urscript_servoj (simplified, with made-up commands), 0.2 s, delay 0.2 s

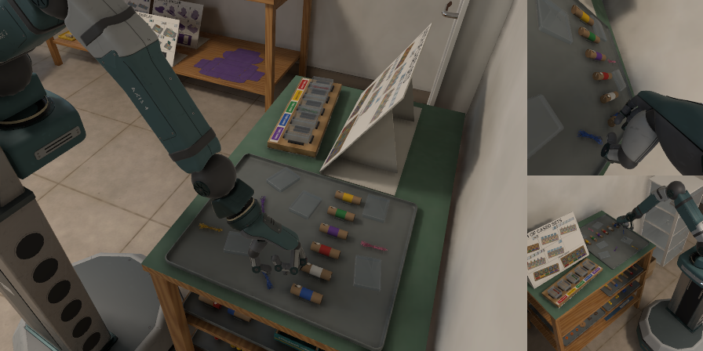R joints 87 48 98 -7 -31, 91 -633 36, -31 -16 -94, 46 -89 0, 9, tips 17 29 107, 18 64 108, 6 43 74. Torso joints 627. Base. Camera -291 -836 694, 63 38 -68, 52 -85 0
servoj([1.5169, 0.8370, 1.7101, -0.1275, -0.5438])
rq_move(230)
set_thumb([0.017, 0.029, 0.107])
set_index([0.018, 0.064, 0.108])
set_middle([0.006, 0.043, 0.074])
set_torso([0.627])
set_base([0.000, 0.000, 0.0000])

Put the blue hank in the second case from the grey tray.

servoj([1.5129, 0.8363, 1.7104, -0.1270, -0.5418])
rq_move(229)
set_index([0.017, 0.064, 0.108])
set_base([-0.074, -0.004, 0.1100])
